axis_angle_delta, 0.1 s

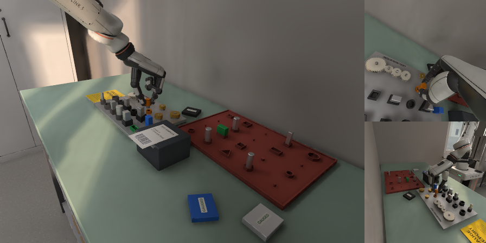R 681 369 69, -1 1 -100, 98 -20 -1, 6, tips 21 46 176, 22 82 178, 9 64 89, -15 61 79, -31 60 72. Base. Camera 278 -319 394, 57 68 -46, 78 -63 3

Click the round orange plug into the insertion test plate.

position: 0.1 -0.1 -0.2; rotation: 0.99 -0.10 0.00 1.0; gripper: 0.0; thumb: 0.4 2.4 -0.8; index: 0.4 -2.4 -0.9; middle: 0.0 0.0 0.0; ring: 0.0 0.1 0.0; little: 0.1 -0.1 0.0
base: 0.0 0.0 0.0
